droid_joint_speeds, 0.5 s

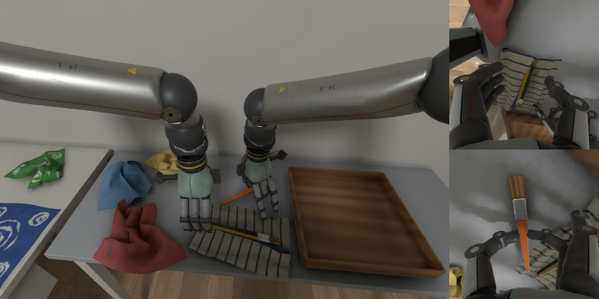R joints 112 8 -124 87 -60 23 -45, 565 -39 22, 1 0 -100, -83 -55 -1, 11, tips 0 -16 129, 23 83 143, 0 12 131, -23 88 141. L joints 117 28 -113 115 -66 24 -4, 441 87 81, -11 -10 -99, 99 -3 -11, 70, tips 0 45 145, 23 -42 146, 0 -43 146, -23 -43 146. Torso joints 615. Base. Camera 140 8 550, 75 7 -66, 9 -100 0

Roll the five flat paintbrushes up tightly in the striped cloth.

[0.02, 0.03, 0.02, 0.03, 0.00, 0.00, 0.00, 1.00, 0.000, 0.000, 0.000, 0.000, 0.000, 0.000, 0.000, 0.000, 0.000, 0.000, 0.000, 0.000, 0.00, 0.00, 0.00, 0.00, 0.00, 0.00, 0.00, 0.44, 0.000, 0.000, 0.000, 0.000, 0.000, 0.000, 0.000, 0.000, 0.000, 0.000, 0.000, 0.000, 0.000, 0.000, 0.000, 0.000]
